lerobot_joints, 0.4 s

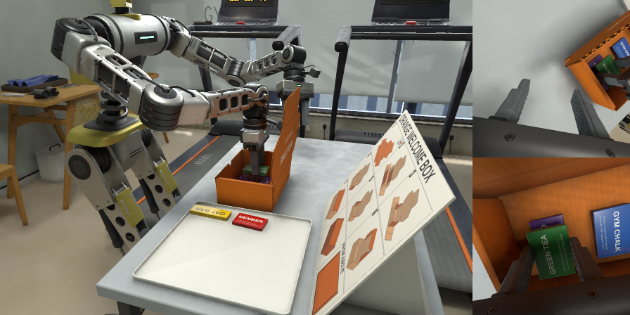R joints 63 16 -80 83 61 -87 66, 464 -31 810, 7 0 -100, -1 -100 0, 49. L joints 53 28 -42 83 67 -89 -12, 541 128 912, 15 -39 -91, -76 -63 15, 56. Torso joints 410. Base. Camera 706 -935 1219, -30 88 -38, 95 32 -1
{"right_j1.pos": 63.2, "right_j2.pos": 15.6, "right_j3.pos": -80.4, "right_j4.pos": 82.5, "right_j5.pos": 60.6, "right_j6.pos": -87.0, "right_j7.pos": 65.5, "right_grip.pos": 45, "left_j1.pos": 53.2, "left_j2.pos": 28.3, "left_j3.pos": -42.0, "left_j4.pos": 83.3, "left_j5.pos": 66.6, "left_j6.pos": -89.1, "left_j7.pos": -12.1, "left_grip.pos": 51, "t1.pos": 409.8, "forward.pos": 0.0, "left.pos": 0.0, "turn_left.pos": 0.0}

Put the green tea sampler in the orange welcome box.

{"right_j1.pos": 61.2, "right_j2.pos": 15.2, "right_j3.pos": -81.2, "right_j4.pos": 80.4, "right_j5.pos": 58.8, "right_j6.pos": -84.3, "right_j7.pos": 64.7, "right_grip.pos": 40, "left_j1.pos": 53.3, "left_j2.pos": 28.3, "left_j3.pos": -42.0, "left_j4.pos": 83.2, "left_j5.pos": 66.6, "left_j6.pos": -89.0, "left_j7.pos": -12.2, "left_grip.pos": 51, "t1.pos": 409.8, "forward.pos": 0.0, "left.pos": 0.0, "turn_left.pos": 0.0}
